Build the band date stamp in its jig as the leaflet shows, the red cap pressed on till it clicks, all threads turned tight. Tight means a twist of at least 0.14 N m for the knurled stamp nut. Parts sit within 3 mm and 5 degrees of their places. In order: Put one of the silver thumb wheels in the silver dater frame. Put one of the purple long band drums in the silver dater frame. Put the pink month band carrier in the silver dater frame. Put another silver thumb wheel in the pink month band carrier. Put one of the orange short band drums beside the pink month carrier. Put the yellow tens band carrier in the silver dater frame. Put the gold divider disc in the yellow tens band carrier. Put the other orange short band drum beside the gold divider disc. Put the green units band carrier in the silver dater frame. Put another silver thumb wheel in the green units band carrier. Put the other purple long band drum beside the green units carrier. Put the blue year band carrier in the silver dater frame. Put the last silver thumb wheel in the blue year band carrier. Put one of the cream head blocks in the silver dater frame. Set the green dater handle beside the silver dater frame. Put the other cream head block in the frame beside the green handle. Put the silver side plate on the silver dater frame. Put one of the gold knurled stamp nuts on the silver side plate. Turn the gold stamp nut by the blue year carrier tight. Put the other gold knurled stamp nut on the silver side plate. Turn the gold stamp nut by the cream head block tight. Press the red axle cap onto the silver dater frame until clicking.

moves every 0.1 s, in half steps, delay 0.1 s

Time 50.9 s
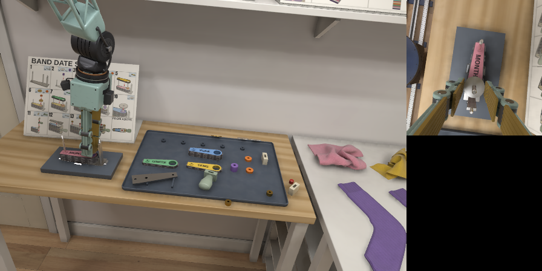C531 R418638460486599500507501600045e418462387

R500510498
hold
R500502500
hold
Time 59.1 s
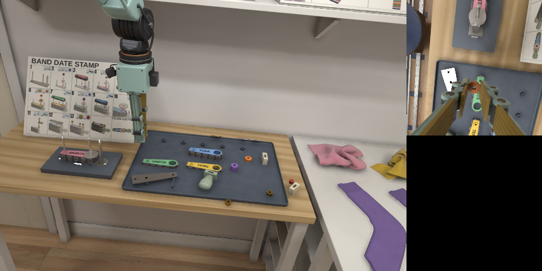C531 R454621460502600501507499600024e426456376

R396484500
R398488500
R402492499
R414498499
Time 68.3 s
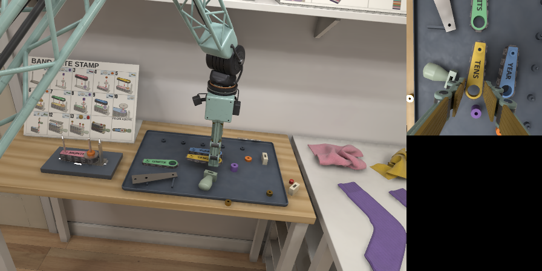C531 R521639462500600501515499599041e469479387

R457404499
R445416499496498503500
R431430498
R418442498498498502500
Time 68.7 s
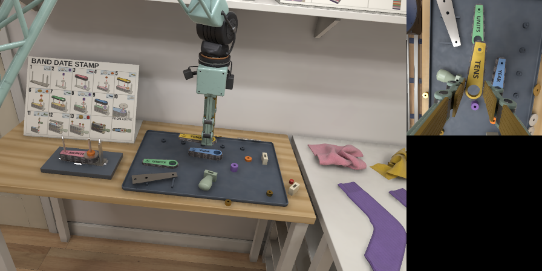C531 R512618461501600501513499599041e458467378

R406456498498498502500
R396468500
R392478499496498503500
R392482499
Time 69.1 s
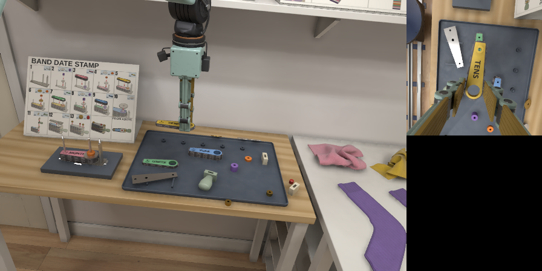C531 R490607461502600501512499599041e441457372

R390484499499498504500
R390484497499496506500
R390482499
R390482499499498504500
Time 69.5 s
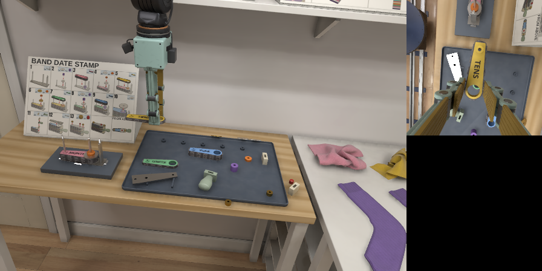C531 R466603461502600500510499600041e429452368

R390484499
R390486497499498504500
R390490499
R392498499499498504500
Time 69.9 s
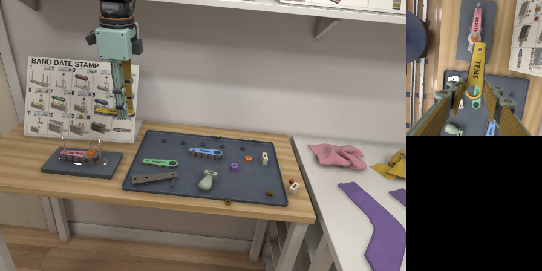C531 R443599460502600500509499600041e418449364

R402516499
R414530499
R431550500501498506500
R447564499
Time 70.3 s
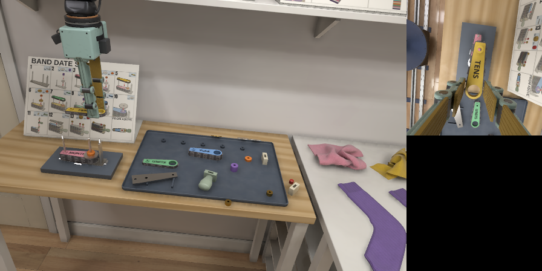C531 R423603460502600500508500600041e410449366

R465568500
R482560501
R492544499500500502500
R496530499
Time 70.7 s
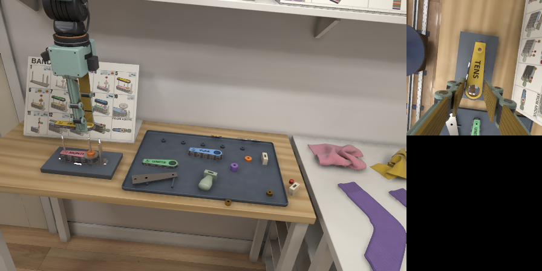C531 R416615460501600500507500600041e409452372

R500514500
R500508502
R500504500
hold
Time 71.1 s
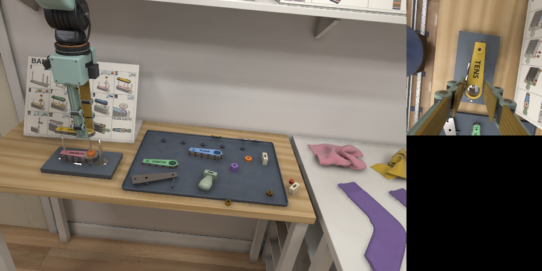C531 R416620460500600500507500600041e409454375

hold
hold
R500504500
R500510500
R500512500500502500500
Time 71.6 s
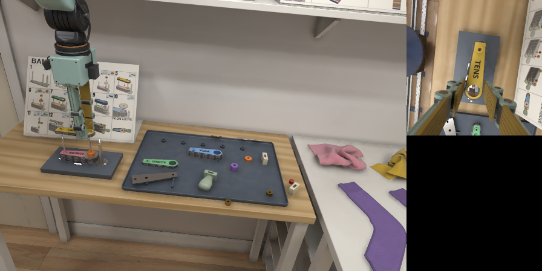C531 R416620460500600500507500600041e409454375

R500510498
R500508498
R500508500
R500508500
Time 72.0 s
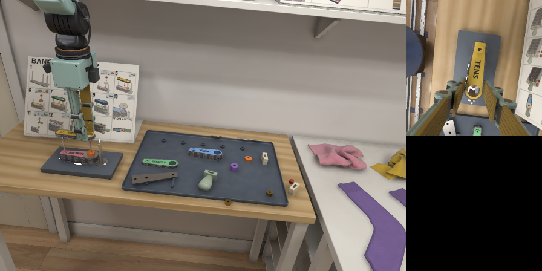C531 R416623460500600500508500600041e409455377

R500506500
R500506500
hold
R500502500
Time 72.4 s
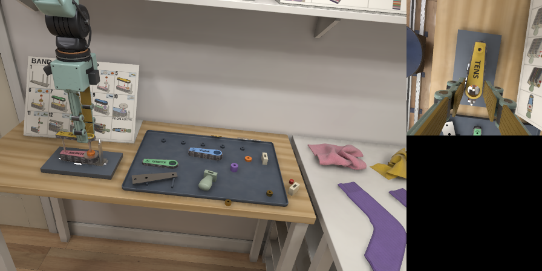C531 R416624460500600500508500600041e409455377

hold
hold
R500502500
R500504500
R500510500
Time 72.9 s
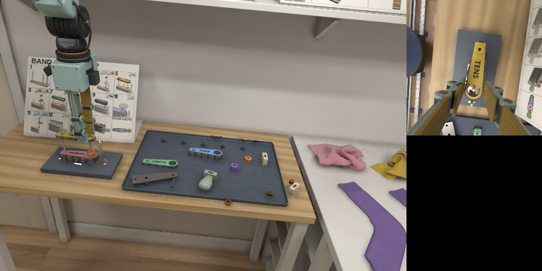C531 R416625460500600500508500600041e409455378

R500518500
R500534500
R500546500
R500550502
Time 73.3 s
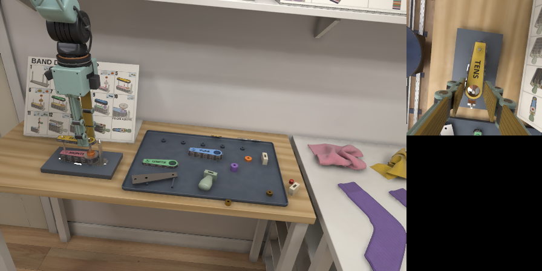C531 R416630460500600500508500600041e410458382

R502542500
R502532500
R500518500
hold
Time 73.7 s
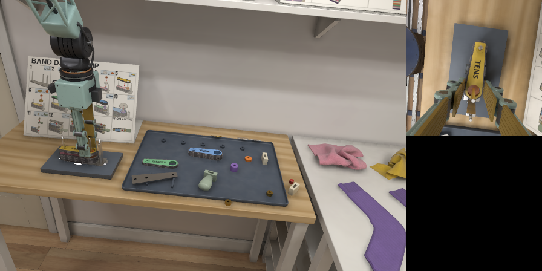C531 R416639460500600500508500600041e410462387

R500502500
hold
hold
R500500500500500500517
hold
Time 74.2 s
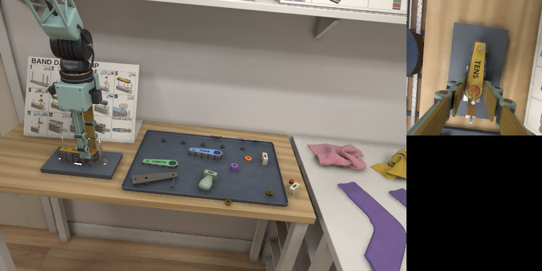C531 R416639460500600500508500600041e410462387

hold
hold
R502500500
R512498500500496500500
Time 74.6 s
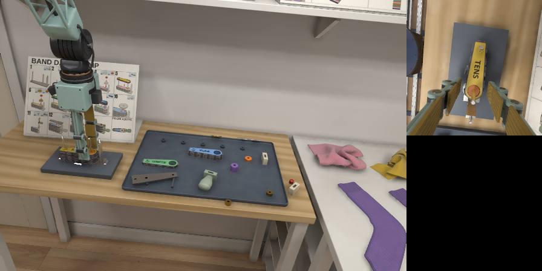C531 R416639460500600500508500600058e410462387

R526496499500494500500
R551496499500488502500
R575496497501480504500
R595496496501472506500
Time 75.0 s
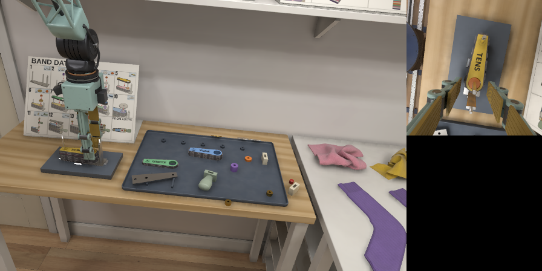C531 R422638460500600500502500600058e414461387

R605496496501464504500
R609498499503460504500
R608500501503456504500
R608500503503452504500
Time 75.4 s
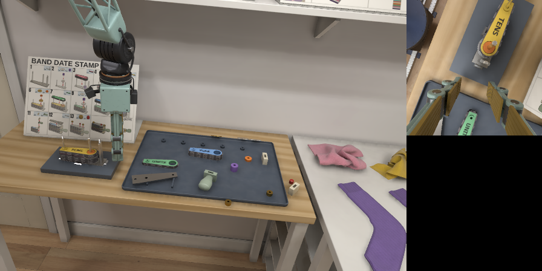C531 R444638459495600501477498597058e428463385

R607500510505450505500
R608500516507450505500
R608502524507448505500
R603502533507446503500
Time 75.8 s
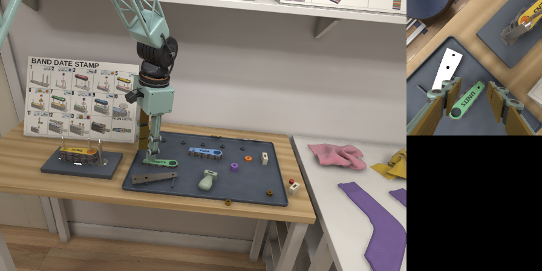C531 R467638461488599501443492582058e444467386

R600504539509446505500
R598504548511444504500
R595504554513446504500
R588506562513448504500
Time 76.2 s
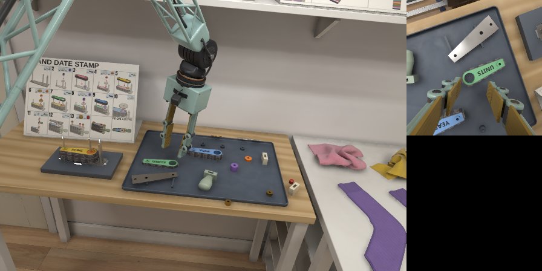C531 R490638469482598501415484551058e460477391

R587506566515448503500
R582508573515450503500
R577506578515452503500
R569508583515456503500
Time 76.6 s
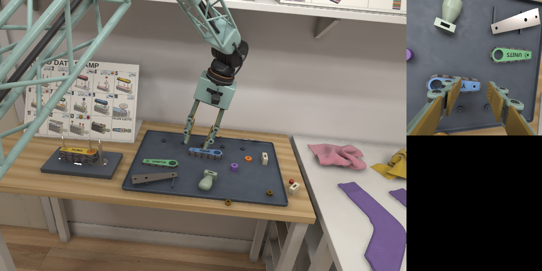C531 R509638483477597501404477512058e473493399

R564508588515460503500
R555510592515466503500
R544512590515470503500
R532510578513478502500
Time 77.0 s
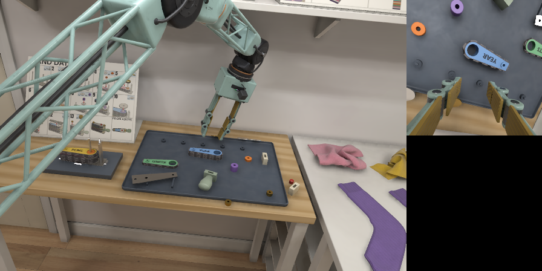C531 R524640504471596501407472477058e486521413

R523510563510486500500
R513510542508492499500
R509506527506496499500
R503504518
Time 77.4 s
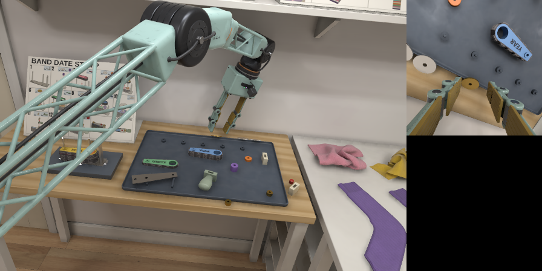C531 R529641515470595502410473465058e489536418

R502504510502500500500
R499502504
hold
hold
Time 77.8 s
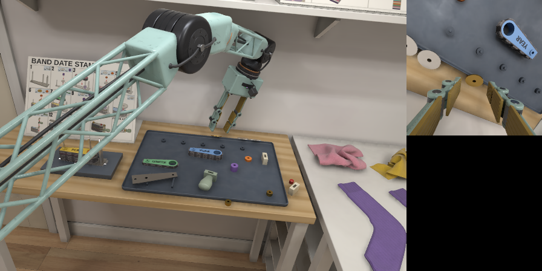C531 R530642517470595503411473464058e489537419

hold
R498506500502500500500
R498514500
R494522503502500500500
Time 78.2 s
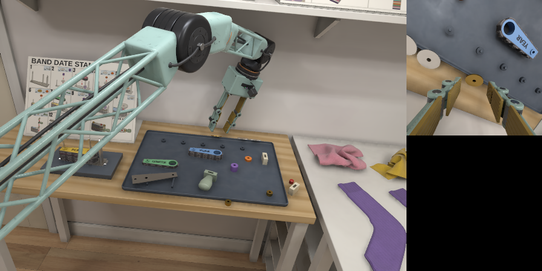C531 R529643517470595503410473464058e489536419

R492526503
R492522501
R496514501
R498506500
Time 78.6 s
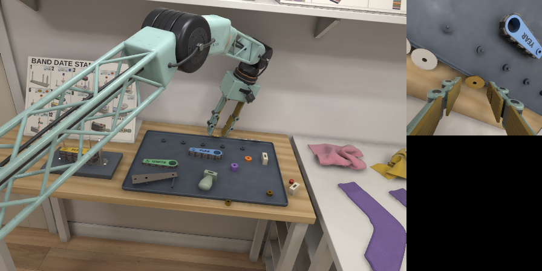C531 R528648517470595504411474464058e489537419

hold
hold
hold
hold
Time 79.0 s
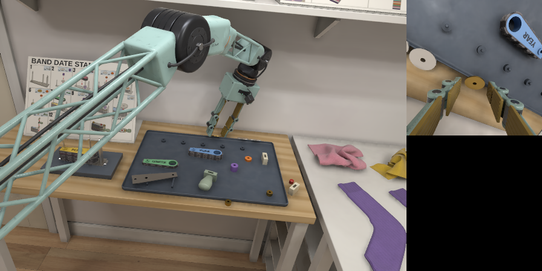C531 R528648517470595504410474464058e489537419

hold
R500500500500500500475
hold
hold
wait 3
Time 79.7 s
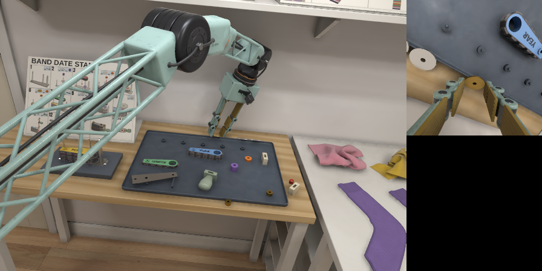C531 R528648517470595504410474464043e489537419

R502494500
R506484499
R515468491500502500500
R524454477498506498500
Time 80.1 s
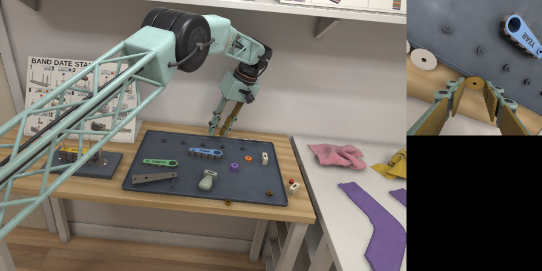C531 R529646517471595504410474464043e489536418

R533454458497512494500
R540474436494518491500
R535492423492522489500
R519502422492522489500
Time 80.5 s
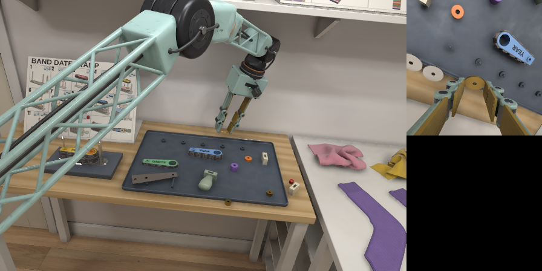C531 R535639508474597505407476473043e490525412

R491498426490524488500
R461494430489528486500
R436488434489532482500
R418482439488538480500
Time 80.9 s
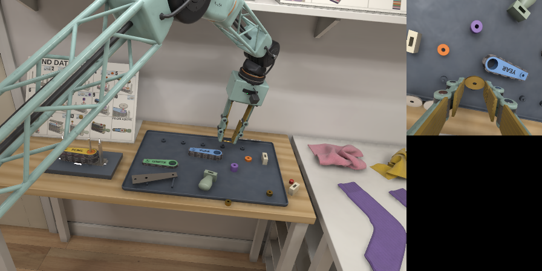C531 R532639490484599505401484496043e481499400

R406480447488542480500
R401478454491544481500
R402480460493544481500
R409480465495542483500
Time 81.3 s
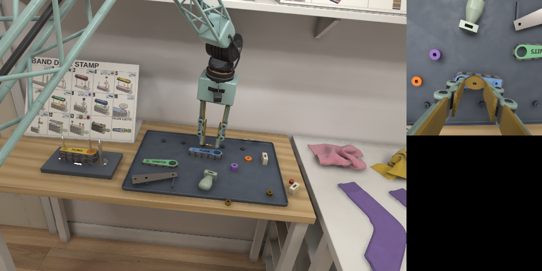C531 R513635479501600504404500529043e460479393

R415482468497540484500
R420484469497538484500
R422484471499538484500
R422484473501538484500
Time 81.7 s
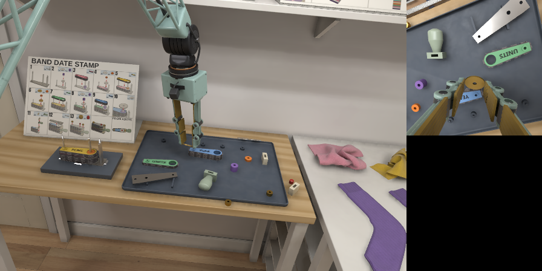C531 R495632471515599502418511556043e444469389

R422484473503536483500
R424484475503534485500
R424484475505534485500
R424484475505536485500
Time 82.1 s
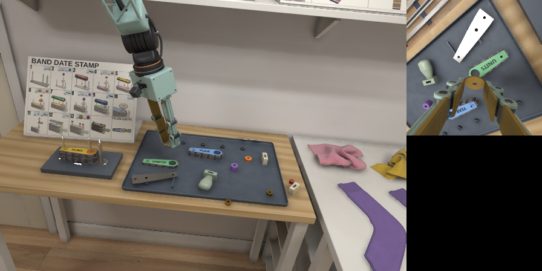C531 R480629466527596501435517574043e432464386

R421484475507536484500
R417484476509536484500
R413482477509536482500
R405480480511536482500
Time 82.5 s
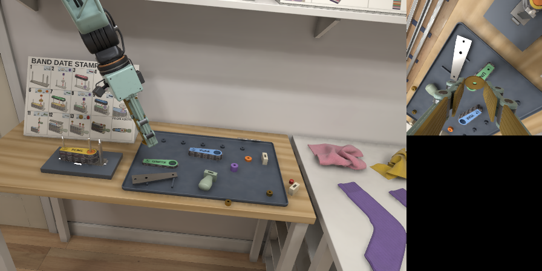C531 R461625460540591499463517591043e413459383

R398482485513536481500
R395478490513534483500
R394478498514532485500
R397480506512528488500
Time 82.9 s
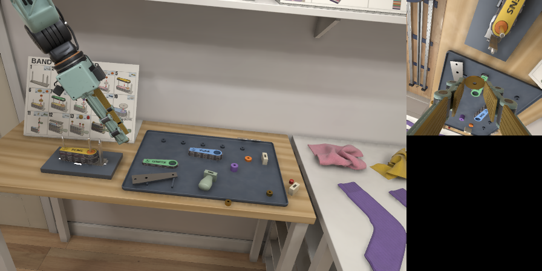C531 R439620457553585498489509599043e396458382

R403486513510524488500
R419496512508518490500
R435508511505512495500
R463516509504506497500
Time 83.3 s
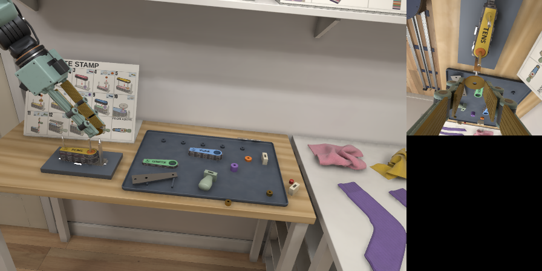C531 R421617459559580496505501600043e386461385

R485520505
R498518500
R502510500
hold
